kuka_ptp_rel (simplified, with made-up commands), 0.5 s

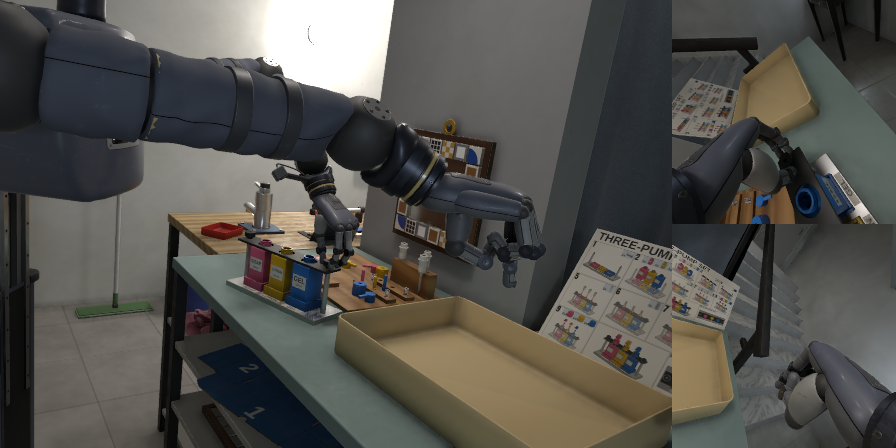R joints 95 62 -98 96 41 -40 61, 688 -332 296, 43 1 -90, 90 -1 43, 0, tips 21 44 80, 18 47 124, 6 44 75, -10 40 66, -22 39 60. L joints 109 56 -136 117 61 -25 36, 483 196 130, 0 0 -100, -75 67 0, 18, tips 15 -30 124, 23 -62 125, 6 -63 124, -10 -43 56, -22 -42 51. Torso joints 788. Base. Camera 508 -893 456, -2 98 -22, 99 5 12

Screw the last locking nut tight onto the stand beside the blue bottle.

R: PTP_REL {A1 -0.02, A2 0.10, A3 -0.05, A4 0.06, A5 -0.08, A6 0.09, A7 0.08}
L: PTP_REL {A1 -15.51, A2 3.48, A3 19.05, A4 5.62, A5 -18.08, A6 -22.04, A7 27.56}
L: GRIP(25.7)
L: SET_thumb({thumb_x 0.7, thumb_y 12.6, thumb_z 2.4})
L: SET_index({index_x 1.1, index_y -9.3, index_z 1.5})
L: SET_middle({middle_x 0.0, middle_y -7.9, middle_z 1.4})
L: SET_ring({ring_x 0.3, ring_y 1.0, ring_z 0.2})
